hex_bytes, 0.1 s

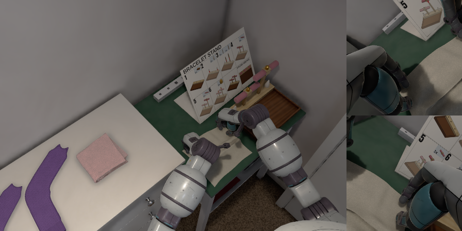R 244 1330 800, 2 100 -1, -63 2 77, 20, tips 21 38 153, 29 78 155, 6 78 155. L 89 1332 678, 0 100 -2, 46 -2 -89, 20, tips 21 -38 153, 30 -78 154, 6 -78 154. Base. Camera 1364, 0 83 55, 100 0 0

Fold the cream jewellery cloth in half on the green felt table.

800800800800800800D43800800800800800800800800800800800800800800800D57800800800800800800800800800800800800
